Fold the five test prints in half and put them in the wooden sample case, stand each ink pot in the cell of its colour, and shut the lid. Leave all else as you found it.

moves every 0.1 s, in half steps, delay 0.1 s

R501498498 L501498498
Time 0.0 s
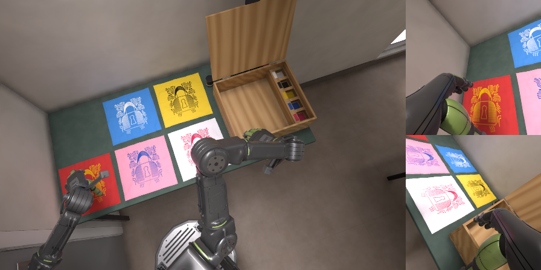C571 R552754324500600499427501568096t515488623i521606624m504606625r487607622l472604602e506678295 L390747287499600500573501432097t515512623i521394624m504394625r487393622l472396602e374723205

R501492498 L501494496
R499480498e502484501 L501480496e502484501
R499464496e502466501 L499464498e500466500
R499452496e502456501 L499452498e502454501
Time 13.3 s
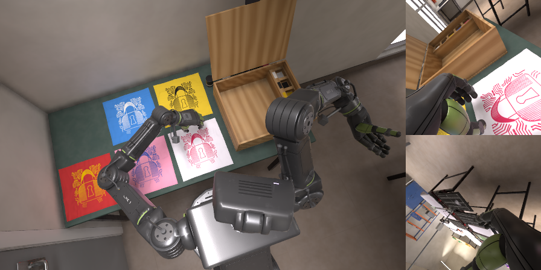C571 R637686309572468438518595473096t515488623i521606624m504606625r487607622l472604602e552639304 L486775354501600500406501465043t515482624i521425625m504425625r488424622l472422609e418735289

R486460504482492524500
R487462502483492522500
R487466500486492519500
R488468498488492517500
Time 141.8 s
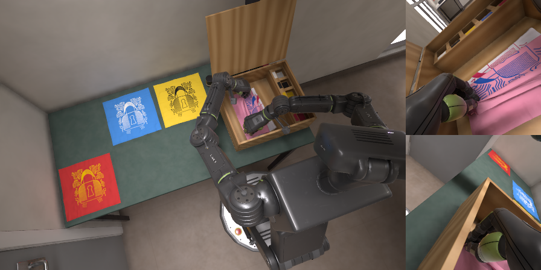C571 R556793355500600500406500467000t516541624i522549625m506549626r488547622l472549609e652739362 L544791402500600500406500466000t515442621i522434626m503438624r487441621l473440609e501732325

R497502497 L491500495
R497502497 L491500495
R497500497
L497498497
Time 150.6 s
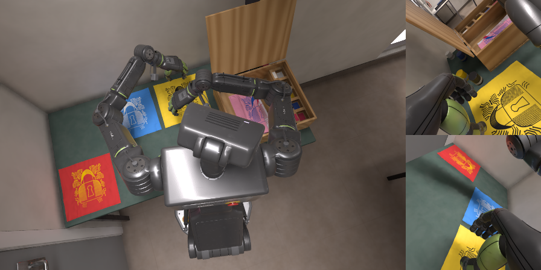C571 R475767372501600500403501474049t515515624i521579625m504579625r488579622l472582609e568729370 L463766414499600500403499475049t515485625i521422626m504422625r487421621l472419609e408724342

R458536508501492502500 L451538504500492500500
R462538507502496501500 L453540504502496501500
R464544508 L457546504
R466548508 L459548504499498502500e504508499
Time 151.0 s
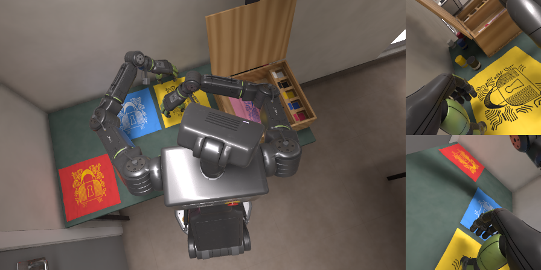C571 R465776374501600500405501469049t515515624i521579625m504579625r488579622l472582609e558732368 L452775415500600500405500469049t515485625i521422626m504422625r487421621l472419609e407727339

R470548508 L465548504e508508500
R477544506 L472542504e511510503
R486534504 L483534501e511510503
R491520502 L489524501e511506505
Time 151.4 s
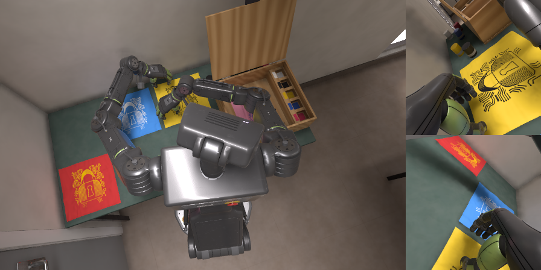C571 R459787376501600500405501469049t515515624i521579625m504579625r488579622l472582609e552736365 L444785417499600499405499469049t515485625i521422626m504422625r487421621l472419609e408729339

R496508499 L496510499
hold
R502498499
L501498498
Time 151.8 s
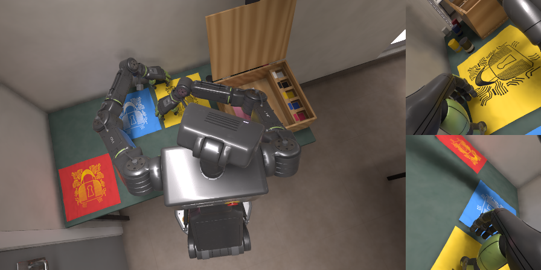C571 R458789376501600500405501469049t515515624i521579625m504579625r488579622l472582609e551736365 L443788417499600499405499469049t515485625i521422626m504422625r487421621l472419609e409729340

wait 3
L504496499
R504498499
hold
R502496499
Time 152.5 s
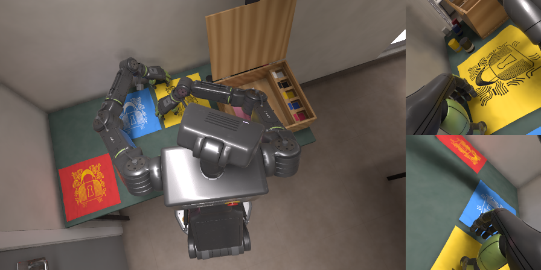C571 R459789376501600500405501469049t515515624i521579625m504579625r488579622l472582609e551736365 L443788417499600499405499469049t515485625i521422626m504422625r487421621l472419609e409729340

hold
hold
R501502498 L503500497
R501506498 L503504497
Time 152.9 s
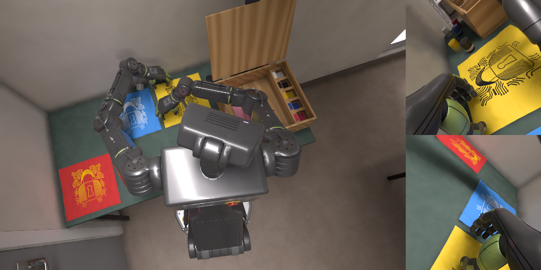C571 R458789376501600500405501469049t515515624i521579625m504579625r488579622l472582609e551736365 L443788417499600499405499469049t515485625i521422626m504422625r487421621l472419609e409729340

R503512497 L502510499
R503514497501498502500 L501514498
R503518497 L501516498
R503520497 L502518499
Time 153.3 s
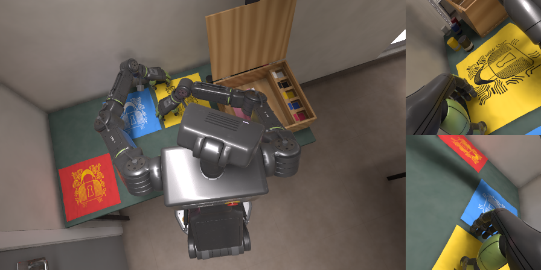C571 R458792376500600500405500468049t515515624i521579625m504579625r488579622l472582609e551738364 L443791417499600499405499469049t515485625i521422626m504422625r487421621l472419609e410731340

R501520496 L502518499
R501516496 L501514498
R502512499 L501510498502500499500
R502508499 L502506499
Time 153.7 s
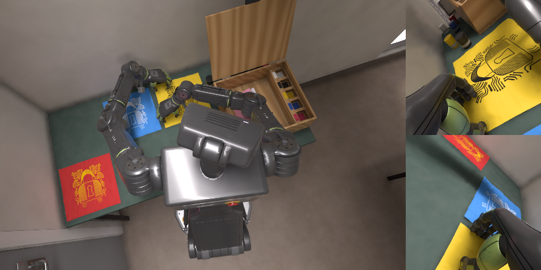C571 R458796376500600500405500468049t515515624i521579625m504579625r488579622l472582609e550740362 L443795417499600500405499469049t515485625i521422626m504422625r487421621l472419609e412732340

hold
hold
hold
R502500499 L503500497
R502502499 L501502496
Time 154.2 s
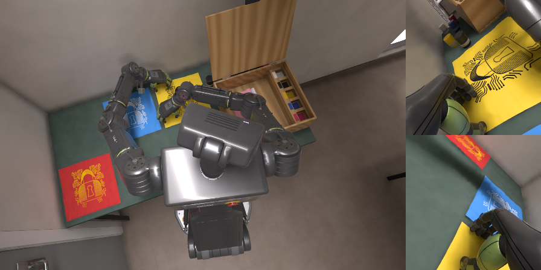C571 R458797376500600500405500468049t515515624i521579625m504579625r488579622l472582609e550740362 L443796417500600500405500469049t515485625i521422626m504422625r487421621l472419609e412733340

R502504499499500502500 L501504498
R501504498 L502504499
R502506499 L502506499i500499500
R502506499
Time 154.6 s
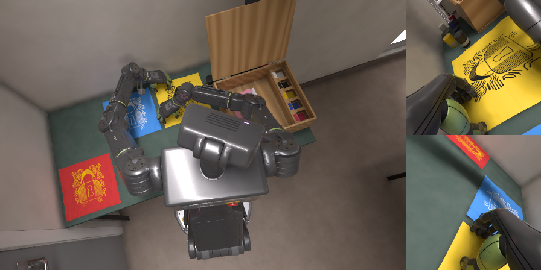C571 R458798376499600500405500468049t515515624i521579625m504579625r488579622l472582609e550740362 L443797417500600501405500469049t515486625i521422626m504422625r487421621l472419609e412733340

R502508499 L501506498
Rt501500500
Rt501501500 Lt500499499
R504506501 Li499498499m499499500
hold
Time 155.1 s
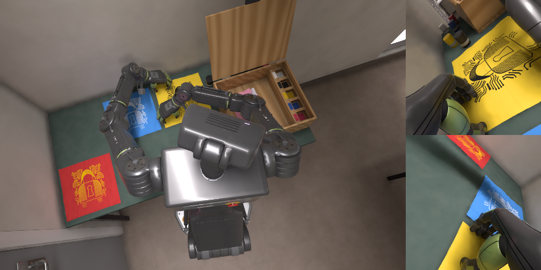C571 R458799376500600501405500468050t514514624i521579625m504579625r488579622l472582609e550740362 L443797417500600501405500469049t515486624i521422625m504422625r487421621l472419609e413733341

Rt501501501 Li499498500
L501504498499500502500
hold
Rt501501500 Lt501499501m500498501
R503506497500500500500 L501506498
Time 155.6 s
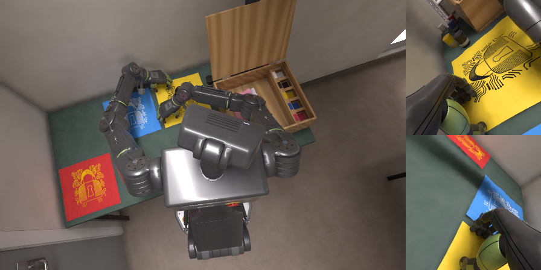C571 R458798376500600501405500468050t515515625i521579625m504579625r488579622l472582609e550740362 L443797417500600500405500469049t515485624i520421625m504422625r487421621l472419609e413733341

Rt500501500
R502506499500500500500
Li500499500
L501506498
Li501499501
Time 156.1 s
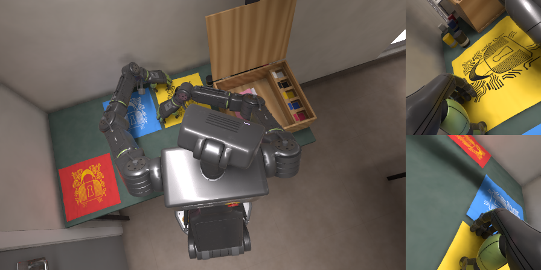C571 R458799376501600501405501468049t515515625i521579625m504579625r488579622l472582609e549740362 L443797418500600501405500469049t516485625i521421626m504421625r487421621l472419609e413733341

Lm499498501
hold
L501506496
R503504497500500500500
Li500498500m500498501
Rt500502500
R504506499t500506500i500495500m500495500r500495500l500496500 Lt500495500i500506500m500505500r500505500l500505500
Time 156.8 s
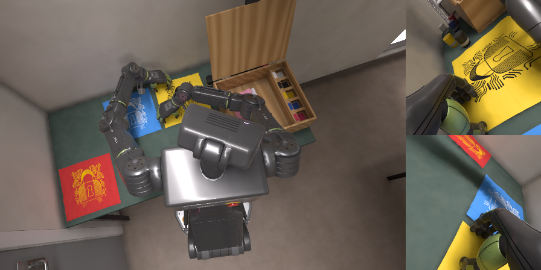C571 R458799376501600501405501468049t515514625i521579625m504579625r488579622l472582609e549740362 L443797418500600501405500469049t515485625i521421626m504421626r487421621l472419609e413733340

Rt500505500
Rm500495500r500495500l500496500 Lm500506500l500505500
Rt500505500i500495500m500495500r500494500l500496500 Lt500495500i500507500m500506500r500505500l500505500
Rt500505500m500495500r500494500l500495500 Lt500495500i500508500m500506500r500505500l500505500
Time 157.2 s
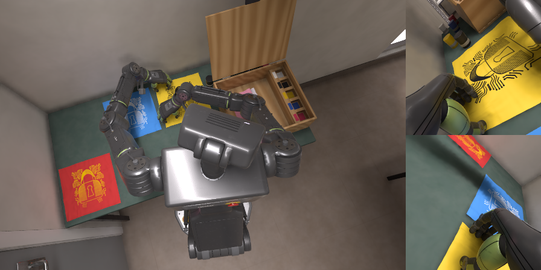C571 R458798376501600501405501469043t515516625i521575625m504573625r488573622l472577609e549740362 L444796418500600501405500469043t515482625i521424626m504426626r487426621l472425609e413733341

Ri500495500m500495500r500494500 Lt500494499i500508499m500506499r500505500l500505500
Rt500506500i500495500m500495500r500494500l500495500 Lt500494500i500503499m500506500r500505500l500505500
Rt500502499i500495500m500495500r500494500l500495500 Lt500495500m500506500r500505500l500505500
R503506497i500494500m500495500r500494500l500495500 Lt500496500m500505500r500505500l500505500
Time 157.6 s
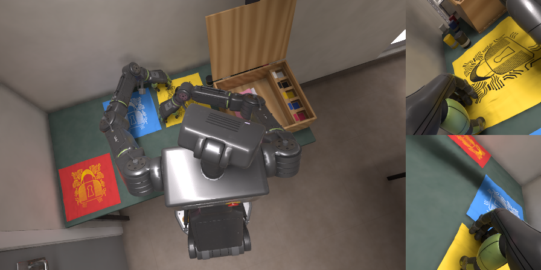C571 R458798376501600501405501469039t515516625i521573626m504567625r488565622l472571609e549740362 L444797418500600501405501469033t515476625i521425626m504433626r487433621l472431609e413733341

Ri500493499m500495500r500494500l500495500 L497508495t500495500m500506500r500505500l500505500
Ri500493500m500495500r500494500l500495500 Lt500494500i500501500m500502500r500505500l501505500
Rm500495500r500494500l500494500 Lr500505500l501506500
R506506500i500493500m500495500r500494500l500494500 Lt500493499m500501499r500505500l500505500
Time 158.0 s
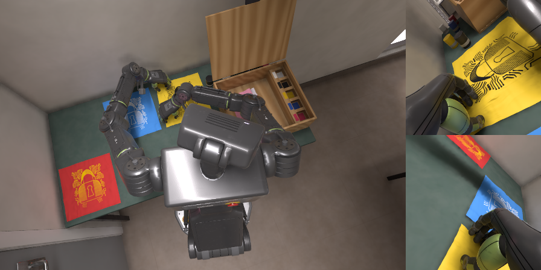C571 R458798376500600501405500469033t515518624i521570626m504561625r488559622l472565609e549740362 L444796418500600501405501469029t515473625i521427626m504433626r487438621l472437609e413733341

R506508500i500491499m500495500r500494499l500494500 L497506495t500492499r500505500l500505500
Ri500490499m500495500r500494499l501494500 Lr500505500l500505500
Ri500490499m500495500r500494500l501494500 Lr500505500l500505500
Ri500490499m500495500r500495500l500494500 Lt500493500r500505500l500505500
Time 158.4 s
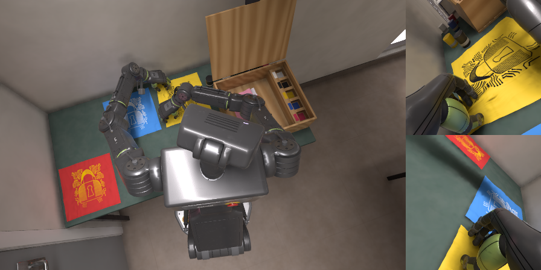C571 R457798375499600500405499469028t515518624i521567627m504555625r487551621l473557609e549740362 L443796417500600501405500469025t515470625i521426626m504434625r487445622l472444609e413733340

Ri500488499m500495500r500496500l500494500 Lr500505500l500505500
Ri500487498m500494500l500494500 Lt500492499r500505500l500506500
Ri500486498m500495500 Lt500491499r501506500
Ri500486498 Lt500490499
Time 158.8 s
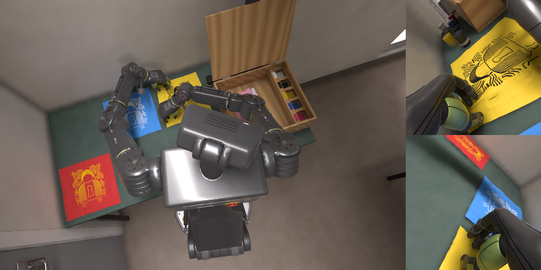C571 R457798375499600500405499469023t515518624i521562628m504548626r487547622l472550610e549740362 L443796417499600500405499469022t515467626i521427626m504434625r487451622l472450610e413733341

R510508501i500487498
Ri500485496 Lt500492498i500502500r499494500l500496500
Rt501518498i499485495m501496498 Lt501479493i500509498m500504499r500484500l500484500
Rt502531493i498482493m501493496 L505506497t503466485i499516496m501508497
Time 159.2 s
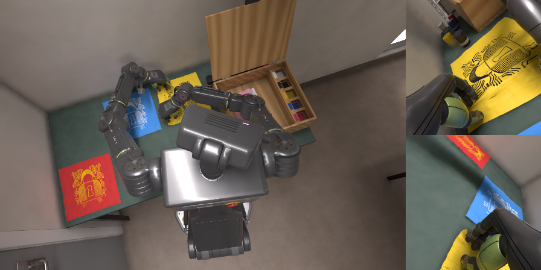C571 R458799375500600501405500468013t515520624i521550625m504546625r487547621l472549610e550741362 L443796417499600500405499469016t515463626i521430625m504435625r487447622l472447609e413733341

Rt503539487i498481491m501491495 L505504497t504461480i499519495m501510497
Rt503534487i498485493 Lt503476486i499514496r500497500
R499504498i499484492 L499502496
Rt503530487i498483491 L499504498t503485491i500513496m500505498r500501500l501501500
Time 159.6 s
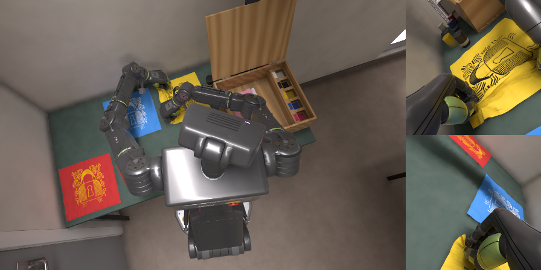C571 R459799376501600501405501469000t516532623i520545624m505542623r487547621l472549610e550740362 L444797418500600500405500469000t515441617i521436624m505442623r488438622l472436609e413733341

Rt503532486
L499506496l500502500
Lr500501500
R501506496
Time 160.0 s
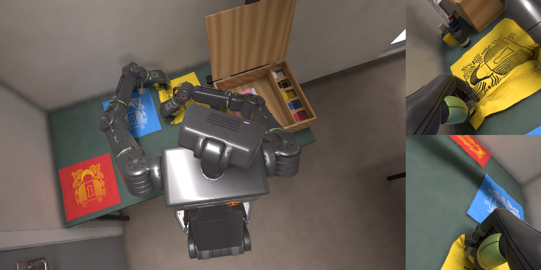C571 R459799376501600501405501469000t516533623i521545624m505542623r487547621l472549610e550740362 L443797418500600501405500469000t516440617i522436624m504444623r488439622l472437609e413733341

hold
hold
R499504496 L500508494t503485491
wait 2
R501506498 Li498514495m500503499
hold
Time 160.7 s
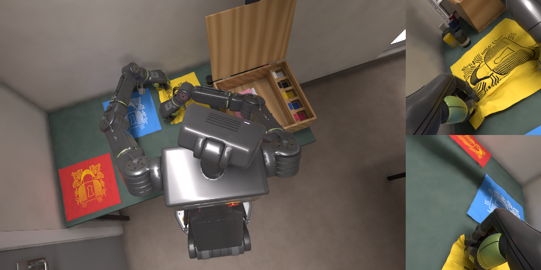C571 R459799376501600501405501469000t516534623i521545624m505542623r487547621l472549610e549740362 L443797418500600501405501469000t516440617i522436624m504444623r488439622l472438609e413733341

hold
L499506496
R501504496
hold
L499508496
R501506498
L499506496
hold
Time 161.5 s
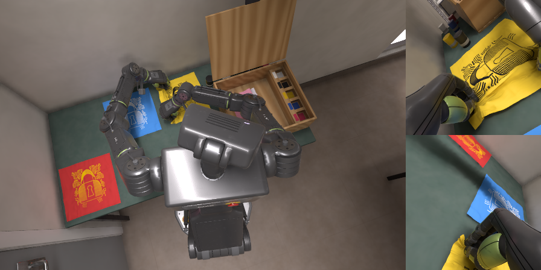C571 R459799376501600501405501469000t516534623i521545624m505542623r487547621l472549610e550740362 L443797418500600501405500469000t515439617i521435624m504444623r488439622l472438609e413733341

hold
hold
R501504496
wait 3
R501500496 L499502496
R501496496 L499498496
R503488497 L501490496
R507478498498500501500 L501480496498500501500
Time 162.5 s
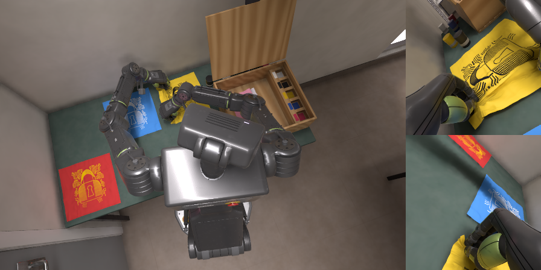C571 R458799376501600501405501468000t516535623i521545624m505542623r487547621l472549610e550740362 L443797418500600500405500469000t515439617i521435624m504443623r488439622l472438609e413733340

R509472498 L502472499499500502500
R508470500 L502470499499500502500
R508468500 L505470497
R510468501 L506468500
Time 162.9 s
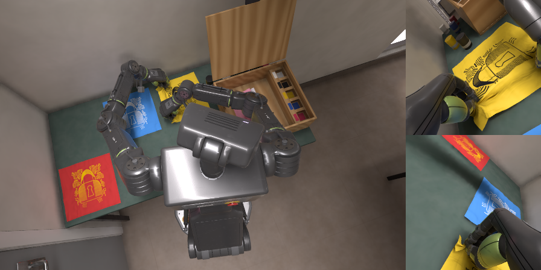C571 R460793376500600500405500468000t515538622i521546624m505544624r487547621l472549610e552738364 L443792417499600499405499469000t515439617i521435624m504443623r488439622l472438609e411731340

R512470502 L508468502
R512472502 L510468501
R510474501 L511472499
R510476501 L510476501
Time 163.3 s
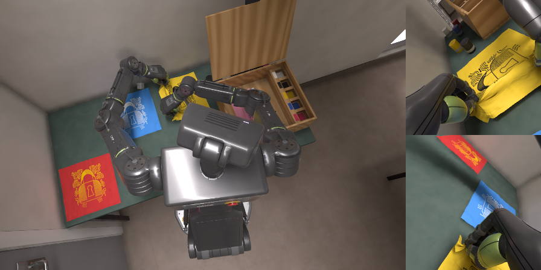C571 R461787377500600500405500469000t515538622i521546624m505544624r487547621l472549610e554737365 L444786418499600499405499469000t516439617i521435624m504443623r488439622l472438609e410729340

R510482501 L510480501
R508488500 L508486500
R505492497 L504492499
hold
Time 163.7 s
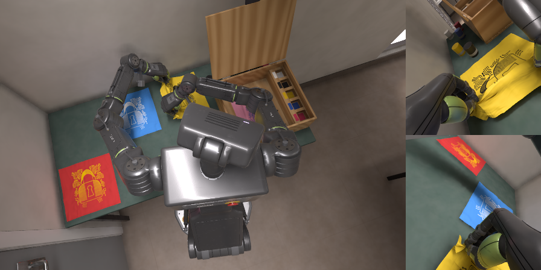C571 R463784377500600500405500469000t515538622i521546624m505544624r487547621l472549610e556735366 L446782418499600499405499469000t516439617i521435624m504444623r488439622l472438609e409728341

hold
hold
hold
R504492499 L504490499
R508484500 L506482500
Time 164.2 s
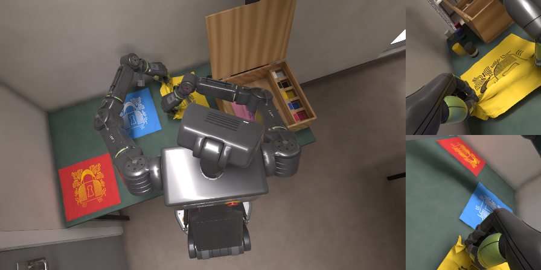C571 R463783377500600500405500468000t515538622i521546624m505544624r487547621l472549610e556735366 L446782419499600499405499469000t516439617i521435624m504444623r488440622l472438609e409728341

R514472502 L511472499
R516464503 L513464500
R518458503 L516456503500498500500
R518454503500498500500 L516452503
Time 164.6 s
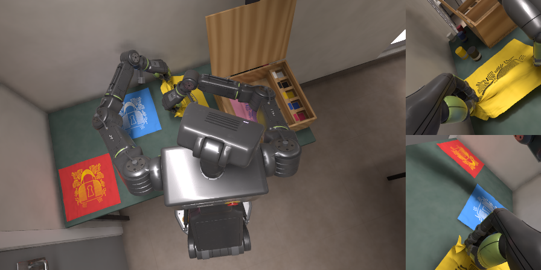C571 R466776378500600500405500469000t515538622i521546624m505544624r487547621l472549610e559732368 L448775419499600499405499468000t516439617i521435624m504444623r488440622l472438609e409725342

R518450503 L515450500e497476510
R516450501 L513450500502498501500
R513452500 L510448501
R509452498501498498500e502470513 L507448498
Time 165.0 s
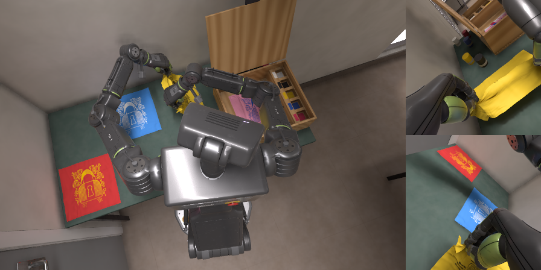C571 R469767379500600500405500468000t515538622i521546624m505544624r487547621l472549610e561729370 L451766420499600500406499467000t516439617i521435624m504444623r488440622l472438609e408722343

R507450498 L505448497
R504450495 L503450497
R504450495 L504450495
R504448493 L504446493
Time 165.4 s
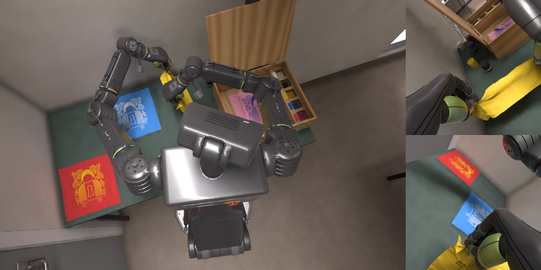C571 R469756379500600500406501467000t515538622i521546624m505544624r487547621l472549610e562723372 L451755420499600500406499467000t516439617i521435624m504444623r488440622l472438609e406718344

R504448493 L504446493
R504450493 L505448491
R505450491 L505448491
R505450489 L505448491
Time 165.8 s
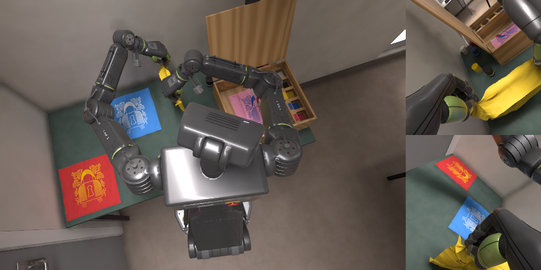C571 R470744377500600500406500467000t515538622i521546624m505544624r487547621l472549610e561717374 L452742418499600500406499467000t516439617i521435624m504444623r488440622l472438609e405712344

R505448491 L505448491
R505450491 L505450491e498472506
R503452489 L503450490
R502452486 L502450488
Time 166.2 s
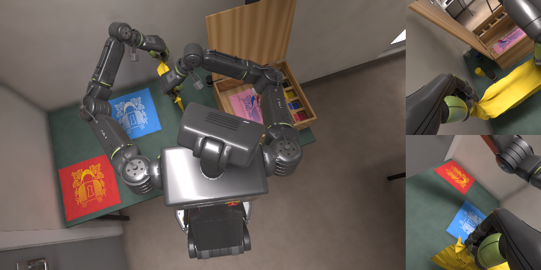C571 R470735376500600500406500467000t515538622i521546624m505544624r487547621l472549610e560713375 L452733417499600500406499467000t516439617i521435624m504444623r488440622l472438609e404708345

R500452485 L500450485
R498450485 L497450482
R497452482 L495450482
R495452482e486464504 L495452482
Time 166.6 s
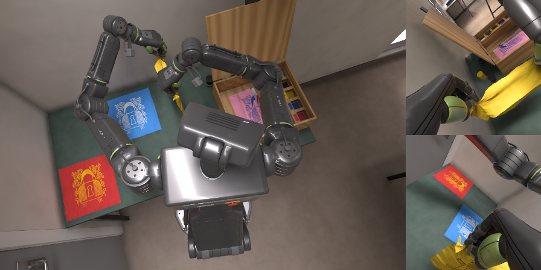C571 R469723372500600500406500467000t515538622i521546624m505544624r487547621l472549610e558706377 L451721413499600500406499467000t516439617i521435624m504444623r488440622l472438609e403703345

R495456482 L495456484
R495462484 L496462484
R498472487 L498470487
R500480492 L498480491
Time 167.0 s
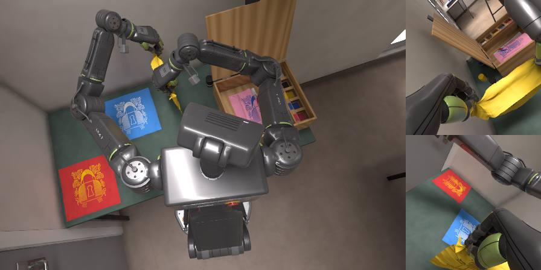C571 R467715370500600500406500467000t515538622i521546624m505544624r487547621l472549610e556701377 L450714411499600500406499467000t516439617i521435624m504444623r488440622l472438609e402700344

R502490494 L502488494
R501496496
L502498499
hold
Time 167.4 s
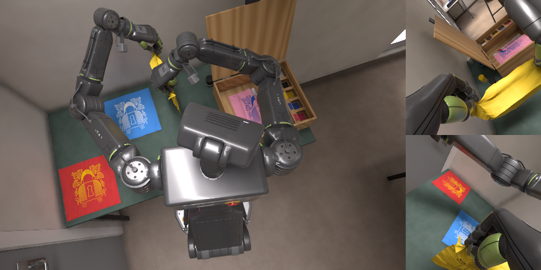C571 R467714369500600500406500467000t515538622i521546624m505544624r487547621l472549610e555699377 L449712410499600500406499467000t516439617i521435624m504444623r488440622l472438609e402699344

hold
hold
L503498497
hold
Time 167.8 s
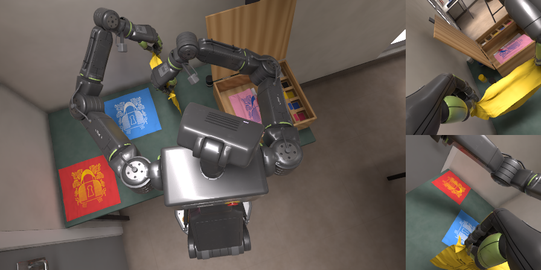C571 R467714369500600500406500467000t515538622i521546624m505544624r487547621l472549610e555699377 L449712410499600500406499467000t516439617i521435624m504444623r488440622l472438609e402699344

hold
hold
hold
hold
